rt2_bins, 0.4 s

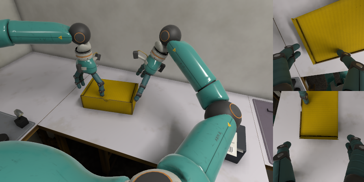R 566 -117 109, -4 42 -91, 99 10 0, 126, tips 0 -83 141, 12 82 142, -12 82 142. L 535 82 80, 1 -2 -100, -34 -94 2, 100, tips 0 59 145, 12 -58 147, -12 -58 146. Base. Camera -5 -217 537, 77 15 -62, 20 -98 2

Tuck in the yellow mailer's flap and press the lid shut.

0 128 127 131 128 128 128 0 128 128 128 128 128 128 128 128 128 128 128 127 129 129 127 51 128 129 129 128 128 128 128 128 128 128 128 128
